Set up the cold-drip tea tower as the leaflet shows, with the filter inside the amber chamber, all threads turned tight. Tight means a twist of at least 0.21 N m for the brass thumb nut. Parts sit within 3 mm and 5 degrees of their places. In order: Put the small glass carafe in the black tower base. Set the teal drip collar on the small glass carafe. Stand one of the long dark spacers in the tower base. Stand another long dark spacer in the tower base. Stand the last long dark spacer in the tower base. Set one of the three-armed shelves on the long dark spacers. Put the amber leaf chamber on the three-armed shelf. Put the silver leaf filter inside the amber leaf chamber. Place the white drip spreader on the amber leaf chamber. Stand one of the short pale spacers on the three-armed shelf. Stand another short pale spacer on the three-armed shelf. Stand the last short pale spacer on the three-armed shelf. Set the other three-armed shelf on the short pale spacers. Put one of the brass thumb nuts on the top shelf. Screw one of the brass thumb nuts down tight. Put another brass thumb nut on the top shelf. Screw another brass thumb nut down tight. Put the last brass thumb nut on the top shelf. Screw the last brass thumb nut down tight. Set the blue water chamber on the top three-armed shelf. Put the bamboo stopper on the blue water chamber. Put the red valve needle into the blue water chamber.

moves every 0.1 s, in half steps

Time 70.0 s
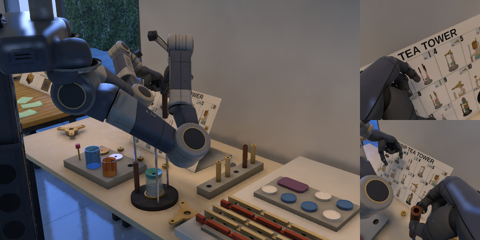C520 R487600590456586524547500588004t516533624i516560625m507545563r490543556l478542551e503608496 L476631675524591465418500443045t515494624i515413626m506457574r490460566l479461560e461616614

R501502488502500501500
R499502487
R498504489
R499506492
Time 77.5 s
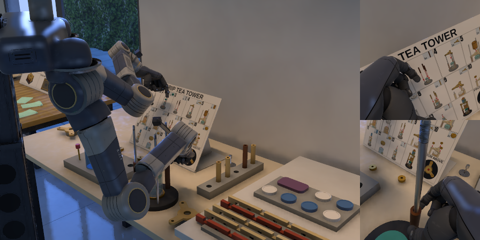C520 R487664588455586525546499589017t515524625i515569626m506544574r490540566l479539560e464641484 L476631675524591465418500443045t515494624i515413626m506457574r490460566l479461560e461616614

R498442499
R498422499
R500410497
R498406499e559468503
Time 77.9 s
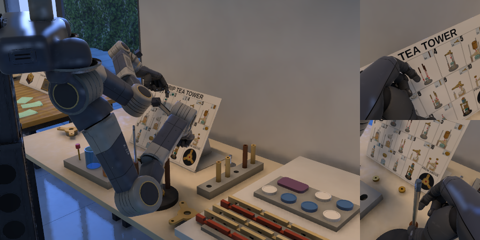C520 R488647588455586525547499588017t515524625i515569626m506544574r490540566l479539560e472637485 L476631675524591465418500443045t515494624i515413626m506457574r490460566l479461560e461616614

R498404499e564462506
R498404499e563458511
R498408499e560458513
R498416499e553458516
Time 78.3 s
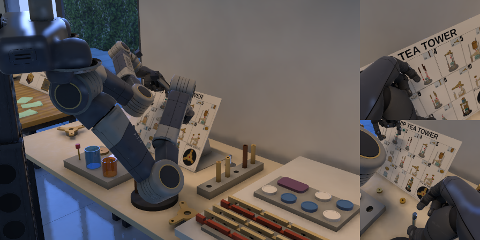C520 R488627588455586525547499588017t515524625i515569626m506544574r490540566l479539560e486628487 L476631675524591465418500443045t515494624i515413626m506457574r490460566l479461560e461616614

R496440499e536468511
R496472499
hold
hold
hold
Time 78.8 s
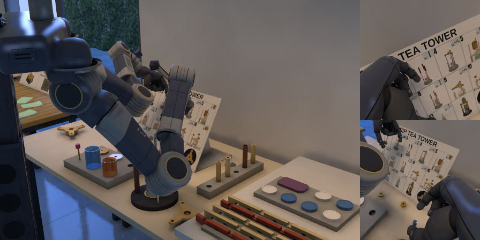C520 R487621588455586525546499589017t515524625i515569626m506544574r490540566l479539560e490624488 L476631675524591465418500443045t515494624i515413626m506457574r490460566l479461560e460616614

hold
hold
Re514482483
Re529462469
R501498498e534450466
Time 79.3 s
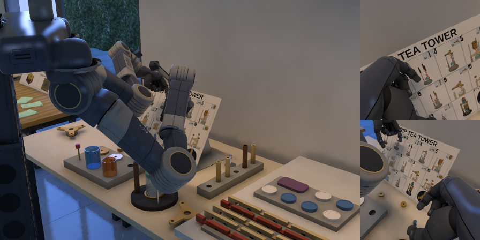C520 R487621588455586525546499589017t515524625i515569626m506544574r490540566l479539560e493620485 L476631675524591465418500443045t515494624i515413626m506457574r490460566l479461560e461616614

Re533446467
Re530442468
Re524448473
hold
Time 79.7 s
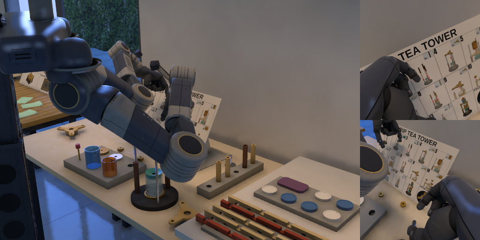C520 R488621588455586525546499589017t515524625i515569626m506544574r490540566l479539560e500608479 L476631675524591465418500443045t515494624i515413626m506457574r490460566l479461560e460616614

hold
R521502508502504501500t500499500i500501500e505496503
R546506518500510500500t500498500i500502500e509492511
R568508529500516500500e511492523
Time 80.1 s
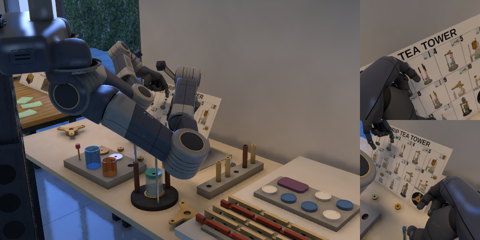C520 R494622591456586527551499586019t515523625i515571626m506544574r490540566l479539560e501606479 L476631674524591465418500443045t515494624i515413626m506457574r490460566l479461560e461616614

R580510535500520500500e512492528
R588512535500522500500e512490531
R589514537498524499500e513490534
R589514537500526497500e512488538
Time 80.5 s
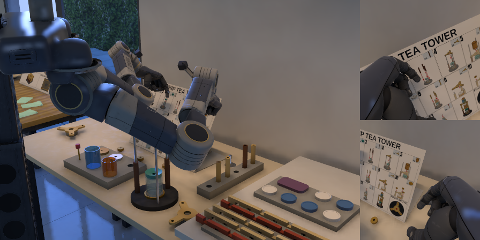C520 R514625599461586533564500576020t515522625i515571626m506544575r490540566l479539560e504604486 L476631675524591465418500443045t515494624i515413626m506457574r490460566l479461560e461616614

R589512537500528497500e511488540
R589512537500530500500e510486544
R588514538500528500500e510486549
R590514539500528497500e509484553
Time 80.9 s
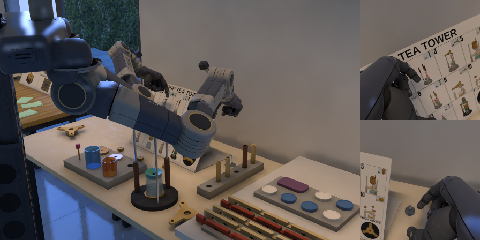C520 R535628608468586540579501562020t515522625i515571626m506544575r490540566l479539560e506601496 L476631675524591465418500443045t515494624i515413626m506457574r490460566l479461560e460616614

R588518538500528497500e505486558
R583532535501526498500e501490560
R572550529500524500500
R548570519498520499500
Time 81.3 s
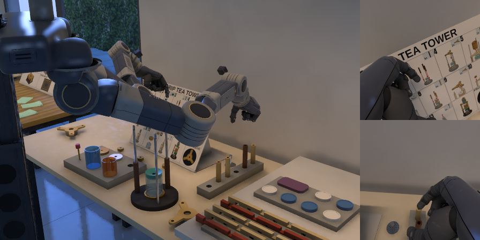C520 R552637616476586544589501546020t515522625i515571626m506544575r490540566l479539560e507598508 L476631675524591465418500443045t515494624i515413626m506457574r490460566l479461560e461616614

R525582510500514497500
R509578504501508498500
R500562500501504498500
R497534498
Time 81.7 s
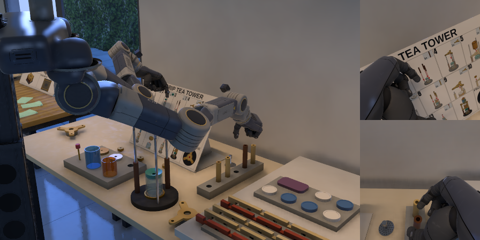C520 R554653617478586546591501542020t515522625i515571626m506544575r490540566l479539560e503604513 L476631675524591465418500443045t515494624i515413626m506457574r490460566l479461560e461616614

hold
hold
hold
hold
R507512500
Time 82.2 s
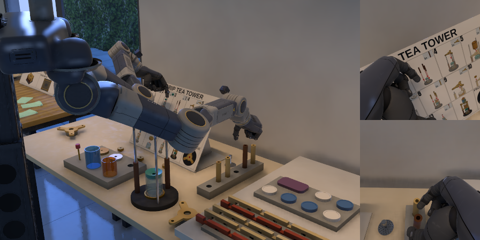C520 R555653617479586546591500542020t515522625i515571626m506544575r490540566l479539560e503605513 L476631675524591465418500443045t515494624i515413626m506457574r490460566l479461560e461616614

R516526502
R515538503
R509542501
R503538500
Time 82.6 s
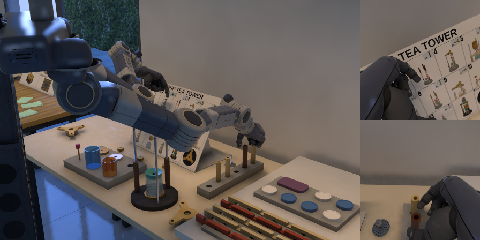C520 R558662618479586546591501542020t515522625i515571626m506544575r490540566l479539560e501607518 L476631675524591465418500443045t515494624i515413626m506457574r490460566l479461560e461616614

R500532497
R497526498
R497520498
R497508498
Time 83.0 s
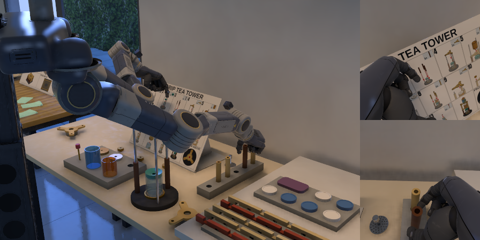C520 R558668618479586546591500542020t515522625i515571626m506544575r490540566l479539560e499609521 L476631675524591465418500443045t515494624i515413626m506457574r490460566l479461560e461616614

R498500496
hold
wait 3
R497496498
Re504492501
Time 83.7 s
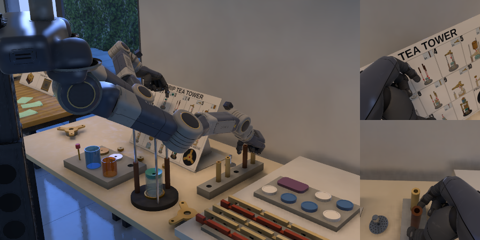C520 R558667618479586546591500542020t515522625i515571626m506544575r490540566l479539560e499609521 L476631675524591465418500443045t515494624i515413626m506457574r490460566l479461560e461616614

R497496498
hold
hold
Rt500505500i500494500
Rt500506500
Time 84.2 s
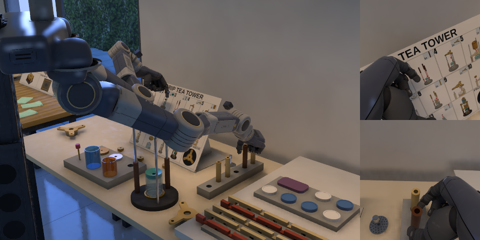C520 R558667618479586546591500542017t515524625i515569626m506544574r490540566l479539560e499608521 L476631675524591465418500443045t515494624i515413626m506457574r490460566l479461560e461616614

Rt500506500i500493500
Rt500505500i500493500
Rt500505500i501493500
Rt500504500i501493500
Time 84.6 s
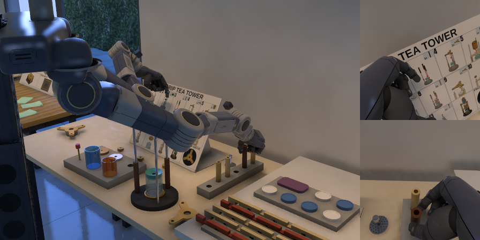C520 R558667618479586546591500542007t515531625i516561626m506544574r490540566l479539560e499608521 L476631675524591465418500443045t515494624i515413626m506457574r490460566l479461560e461616614

Rt500505500i501493500
Rt500503499i500496499
Rt501507498i501492497m500500498r500500498l500500498
Rt501510497i502491496m500500497r500500497
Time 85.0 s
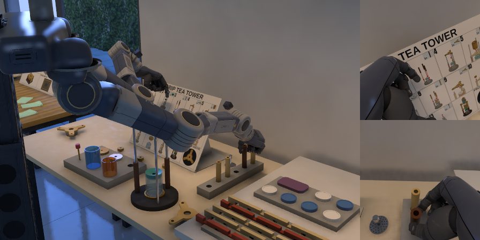C520 R558667618479586546591500542005t515531625i516559626m506544574r490540565l479539559e499608521 L476631675524591465418500443045t515494624i515413626m506457574r490460566l479461560e461616614

Rl501500497
Rt501511497i502490497m500500497r500500497l501501497
Ri501490497m500500497r500500497
Rm500500497l500500498
